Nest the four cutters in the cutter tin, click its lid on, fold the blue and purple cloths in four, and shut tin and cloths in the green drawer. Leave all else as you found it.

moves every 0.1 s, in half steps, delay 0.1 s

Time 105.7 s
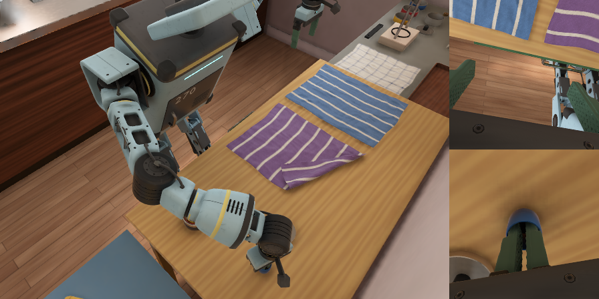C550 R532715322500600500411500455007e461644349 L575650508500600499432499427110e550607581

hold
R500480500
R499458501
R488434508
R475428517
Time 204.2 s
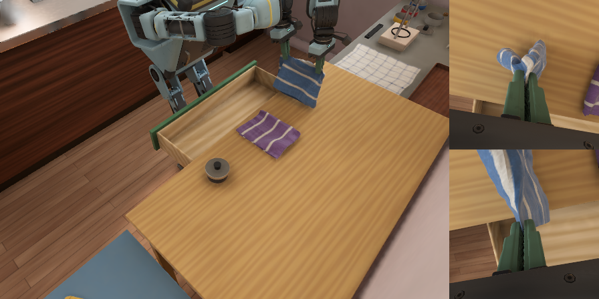C550 R563676524523595479433500426003e498621478 L591676500511599490432500426003e589621583

R425520569507500507500 L423522570507500507500
R425524569505500509500 L422524569507500507500
R425526572507500510500 L420526567505500509500e510496534
R426526573508500509500e513504520 L422526569507500510500
R427524569508500509500 L423526567508498509500
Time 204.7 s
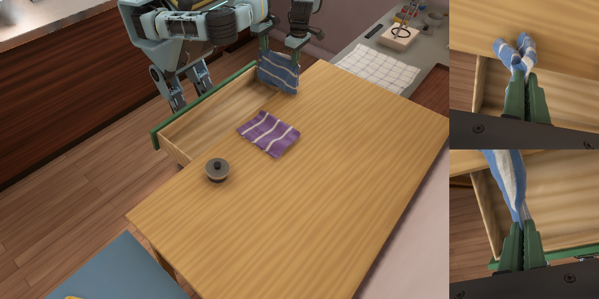C550 R542682543516598485433500426003e500622482 L570682519504600496432500427003e592620594

R430522566507500507500 L429524562507498507500
R445518550505500506500 L445518547505500506500
R463514534504500504500 L462514532
R482506516 L479508516
R496502504501500501500
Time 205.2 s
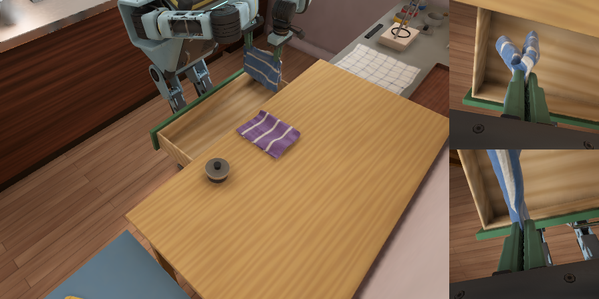C550 R530686555512599489433500426003e503624487 L557686530501600500433500426003e594622598

hold
hold
hold
hold
hold
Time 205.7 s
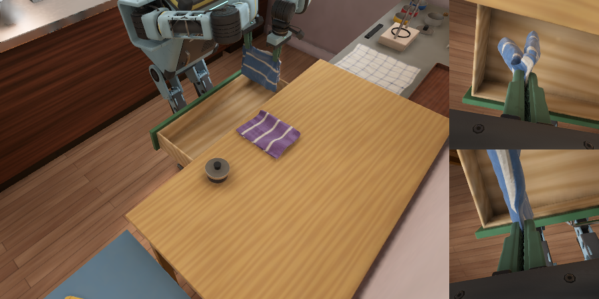C550 R530687555511599490433500426003e503624486 L557686530500600500433500426003e594622598

hold
hold
hold
hold
hold
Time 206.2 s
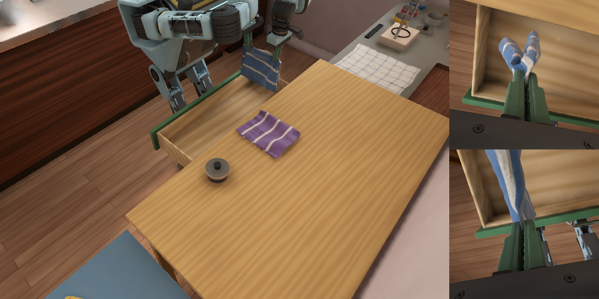C550 R530686555511599489433500426003e503624486 L557686530500600500433500426003e594622598

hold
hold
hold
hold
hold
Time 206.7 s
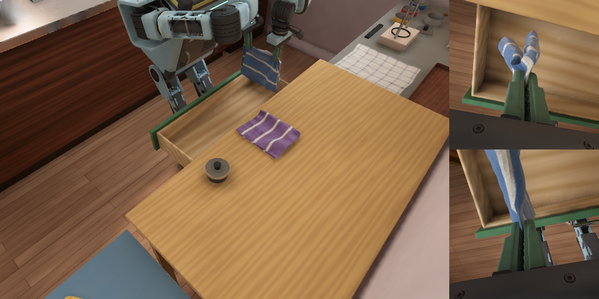C550 R530686555511599489433500426003e503624486 L557686530500600500433500426003e594622598

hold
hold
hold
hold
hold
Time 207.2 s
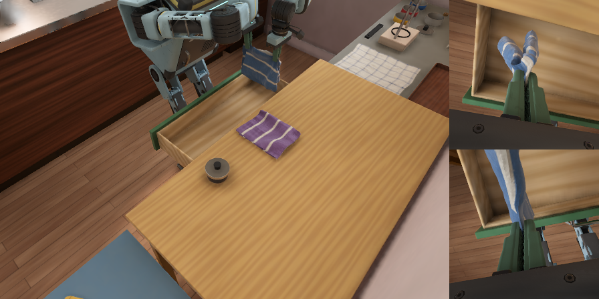C550 R530686555511599489433500426003e503624486 L557686530500600500433500426003e594622598

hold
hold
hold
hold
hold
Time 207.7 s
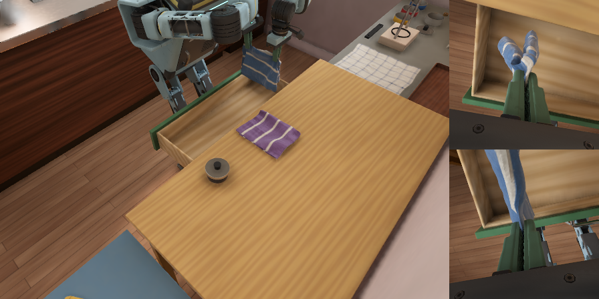C550 R530686555511599489433500426003e503624486 L557686530500600500433500426003e594622598

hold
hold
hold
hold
R499522501 L500524500
R499548501 L500550500
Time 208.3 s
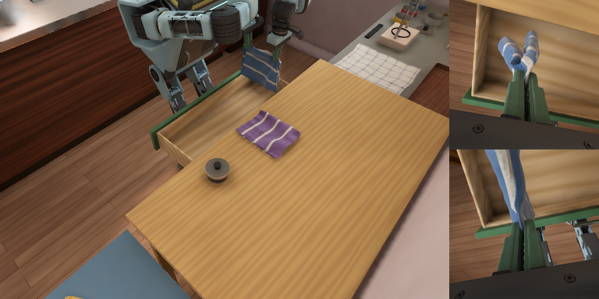C550 R530687555512599489433500426003e503625486 L557687530500600500433500426003e594623597

R499578499 L499578499e505534487
R495596494 L495594494e502540479
R478598479 L478598479e496548457
R462588461 L464588460e486550434
R450584448 L453584448500502500500e478550423
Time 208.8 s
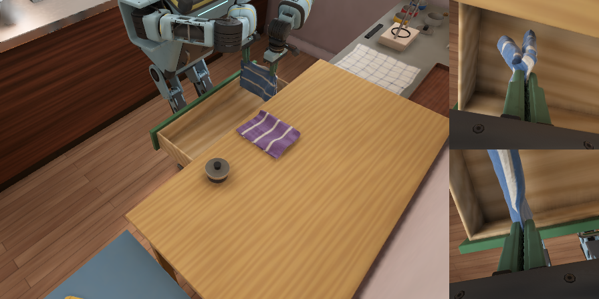C550 R527710551512599489433500426003e503637483 L554710527500600500433500426003e593635587

R447580445 L450580445e471550424
R449580447 L450582445e464554425
R450582448 L453582445
R449582447 L451582447
R449580447 L451580447
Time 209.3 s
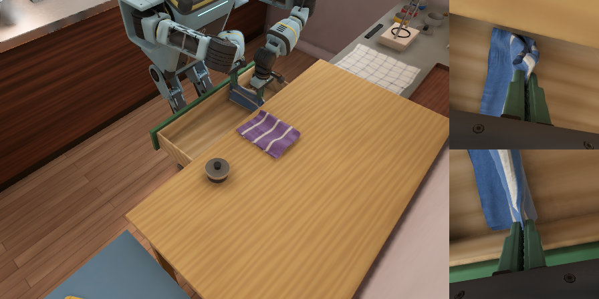C550 R513732537512599489433500426003e496648472 L540732512500600501432500426003e583650567

R453572451501500501500 L456572451
R458560457 L461560454
R465542464 L468542462
R474526472 L474528472
R487514485 L487512485499500499500
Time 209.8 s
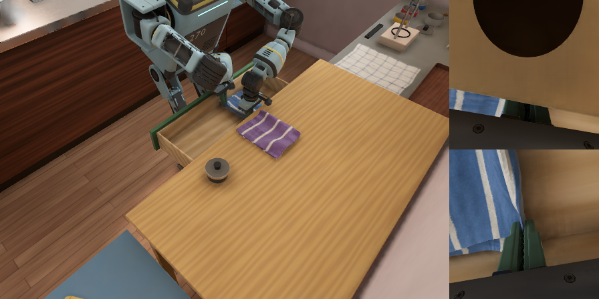C550 R502748524512599490433500426003e487656463 L529749500500600501433500426003e570662556

R496506496500500500535 L496504496499500499535
R500500500
hold
L500500500
R500500500500502500500 L500500500500502500500
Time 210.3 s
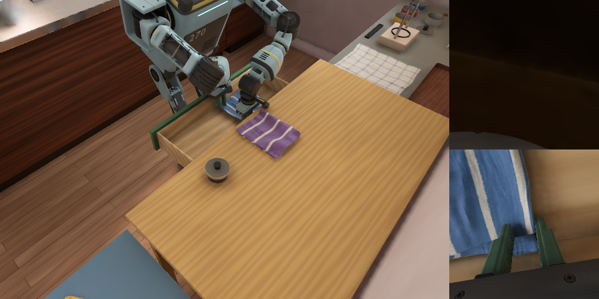C550 R501750523512599490433500426038e487657463 L528750499500600500433500426038e570662555

hold
hold
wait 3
R503498500
hold
hold
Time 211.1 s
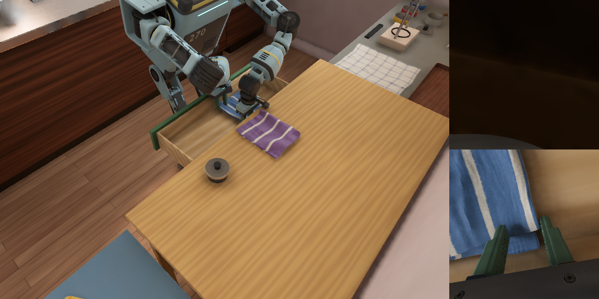C550 R501749523512599489432500427038e487657463 L528750499500600500432500427038e570662555

hold
R500480500 L500478500
R500454500 L500454500
R500426500500498500500e503438492 L501428499500498500500
R500406500 L500410500
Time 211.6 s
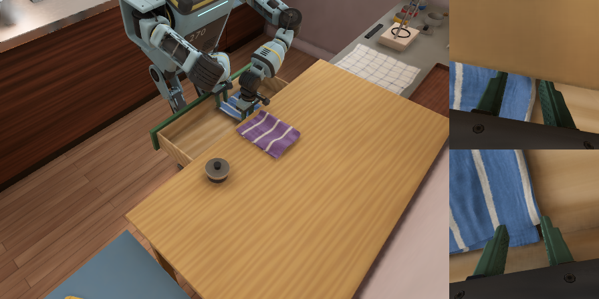C550 R501740523512599490432500426038e487650462 L528741499500600500432500426038e572657556

R500396497 L501398499e517434506
R502396493499502501506 L506396497500500500508e515434508
R508404473501504501500 L524402494e519440515
R516418450503506503500 L544414492499500499500
R525438426503508503500 L571434486497500497500
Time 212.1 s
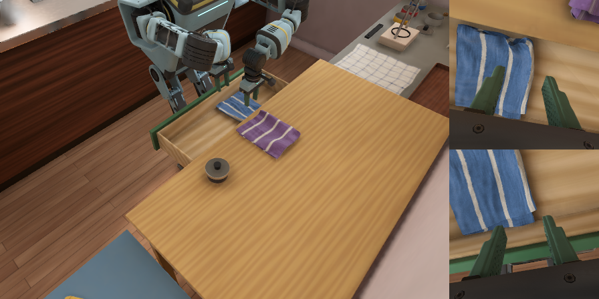C550 R503713518511599490431500428044e478628455 L533714498501600499432500426046e577640559

R530460411503510503500 L590456483497500497500
R531474404503512503500 L600470482496500496500
R531476401503512503500 L603472482496500493500
R531476401504512504500e435488476 L603472482497500494500
R531476401504512504500e443488482 L601472481496500496500
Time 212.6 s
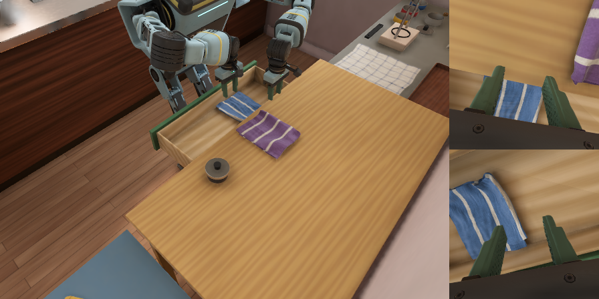C550 R511705492507600493424501436044e457622445 L560704493505600496432500426046e583636567

R531476401503512503500 L600474482495500494500
R533474400503510503500 L603470482495500494500
R530480402504510504500 L601478483496500496500
R533476402503512503500 L601472481496500496500
R531476401503512503500 L597472482495500494500
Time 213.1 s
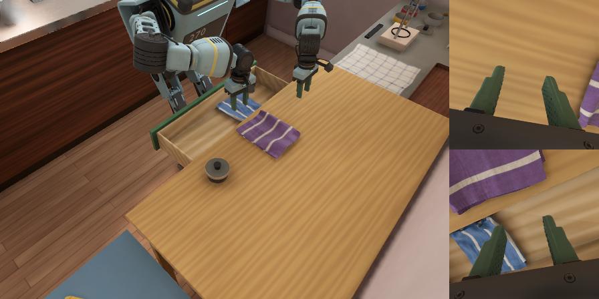C550 R520698465503600497417500444044e448623442 L588697488509599491432500426046e585634570

R531476401503512503500e504498502 L591474484
R531476404503512503500 L571480486497500494500
R530476411501510501500 L547488489
R523482430501508501500 L524494494
R515488451501506501500
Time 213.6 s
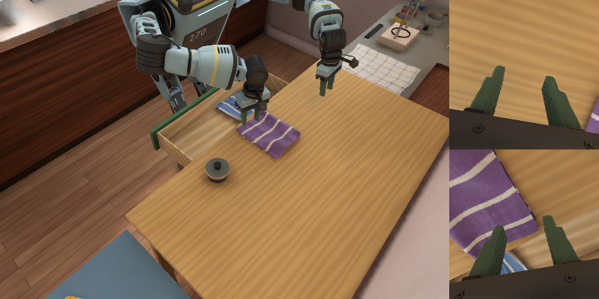C550 R527691441500600500412500453044e451624443 L604692485512599489432500427046e583634567

R508494476
hold
hold
hold
B500497500
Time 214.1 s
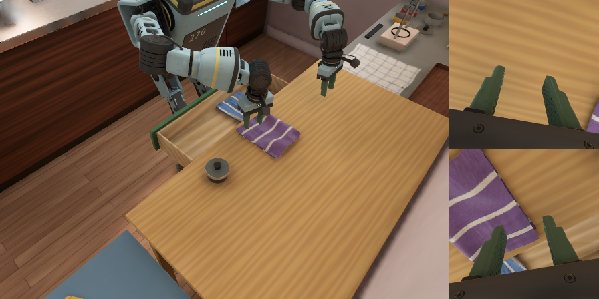C550 R528691438500600500411500454044e452624443 L604692485513599489432500427046e583634567

B500492500
B500486500
B500481500
B500476500
B500472500
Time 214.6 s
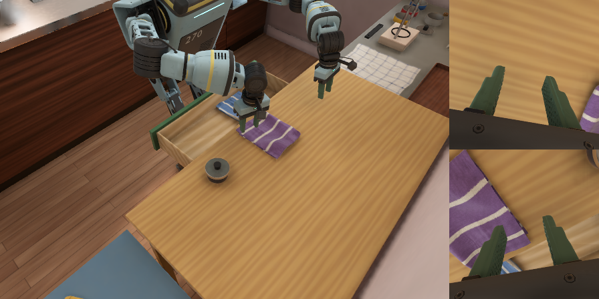C550 R523691432500600500411500454044e447624437 L599692479513599489432500427046e577634561

B500468500
B500466499
B500465499
B501464500
B501465500
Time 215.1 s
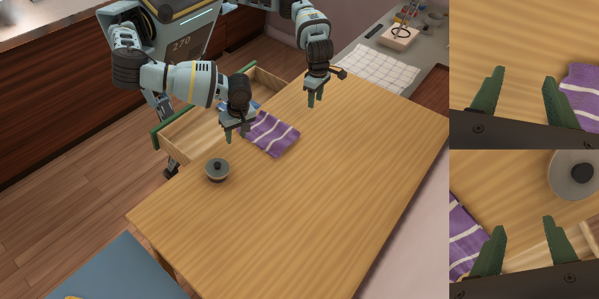C550 R510691418500600500411500454044e434624423 L586692465513599489432500427046e565634547

B500467500
B500469500
B500472500
B500476500
L501500501 B500480500
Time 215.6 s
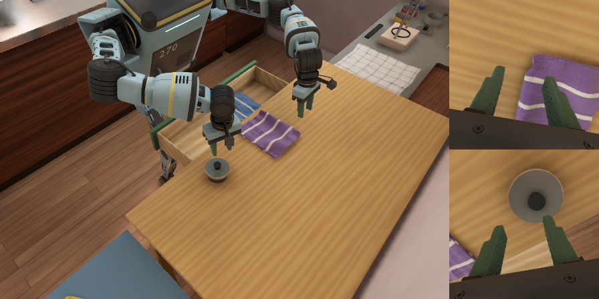C550 R499691406500600500411500454044e423624411 L575692453513599489432500427046e554634535

B500486500
R501500501 B500492500
hold
hold
hold
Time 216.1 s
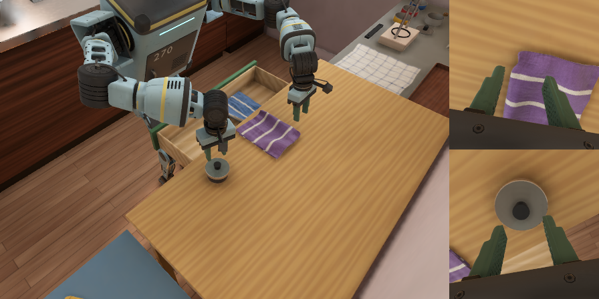C550 R496691403500600500411500454044e420624408 L573692450513599489432500427046e551634532

hold
hold
R500520500
R503542503
R503556503
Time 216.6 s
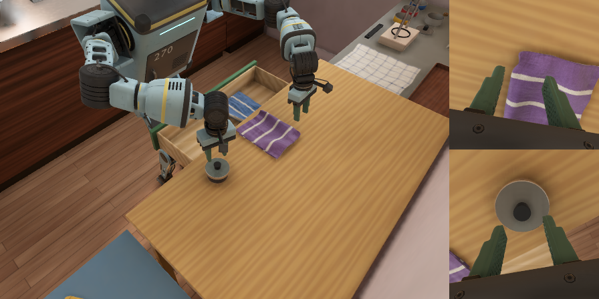C550 R496695403500600500411500454044e421626408 L573692450513599489432500427046e551634532

R501558501
R500552500
R500540500
R500522500
hold
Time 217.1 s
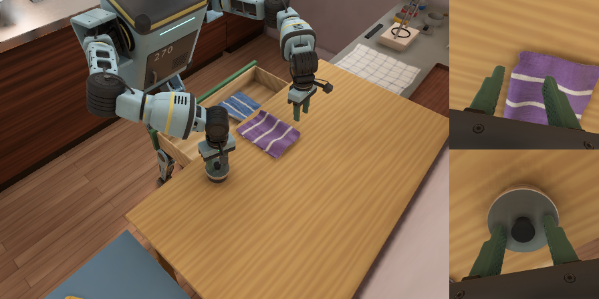C550 R497707403500600500411500454044e422632408 L573692450513599489432500427046e551634532

hold
R500500500500500500460
R500500500500500500460
R500500500500500500460
hold
hold
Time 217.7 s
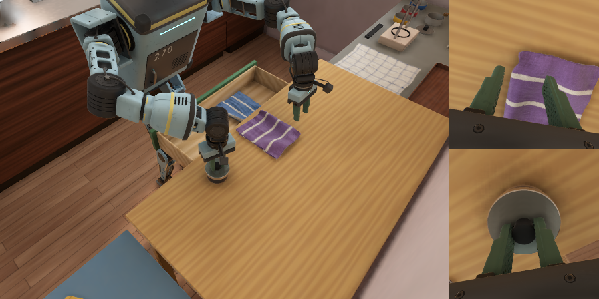C550 R497707403500600500411500454024e422632407 L573692450513599489432500427046e551634532

hold
R498478504
R497458514
R488458546e484466501
R474474581
R467488600
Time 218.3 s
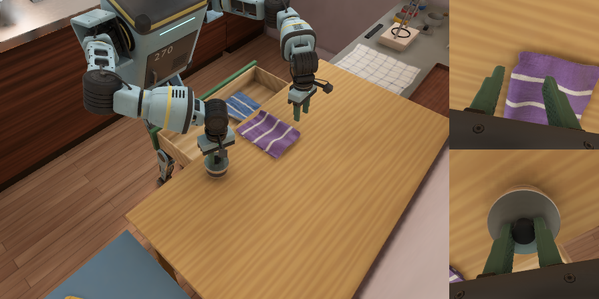C550 R495700410500600500411500454024e419626407 L573692450513599489432500427046e551634532

R467496606
R465500607e493484501
R463502605e500484503
R454514601e501490501
R446526592e503498500
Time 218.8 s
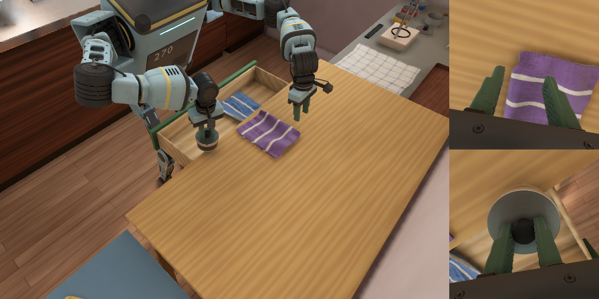C550 R485700439500600500411500454024e418623408 L573692450513599489432500427046e551634532

R440538579
R439548567
R450538549
R463526534
R482514516
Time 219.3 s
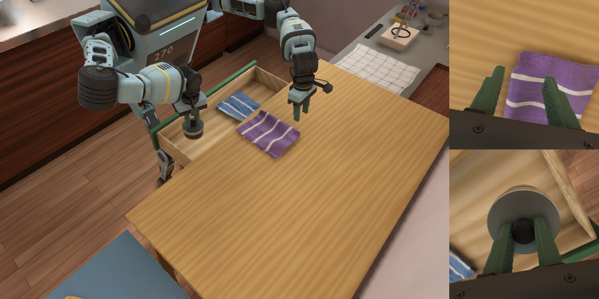C550 R470711457500600499411500454024e419627407 L573692450513599489432500427046e551634532

hold
hold
R500498500
R500502500
R500516500e506506500
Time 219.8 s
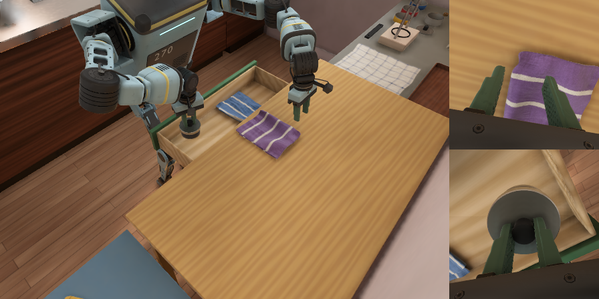C550 R469712458500600500411500454024e419628407 L573692450513599489432500427046e551634532

R500536500e511516501
R500560500e517536501
R500578500e520550501
R499586501e520554501
R499578501e515552502
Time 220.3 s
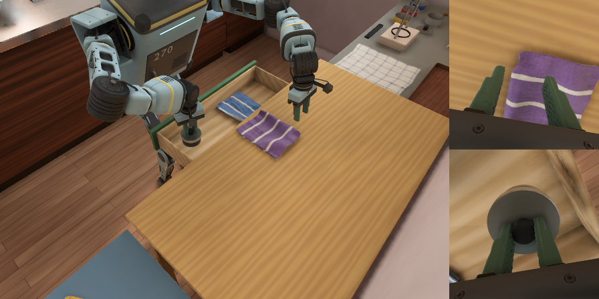C550 R469730458500600500411500454024e424638408 L573692450513599489432500427046e551634532

R500558500e511538503
R500542500501500499500e508526503
R500530500
R499524501
R501510501
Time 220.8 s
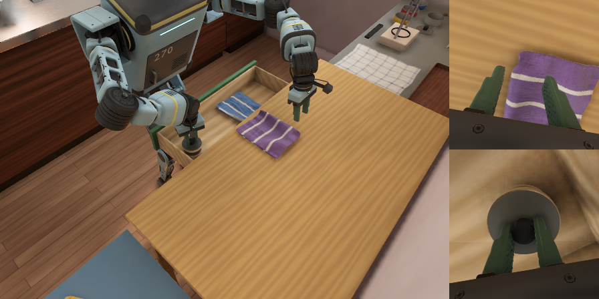C550 R469741458500600500411500454024e426646408 L573692450513599489432500427046e551634532

R500504500500500500520
hold
hold
hold
hold
hold
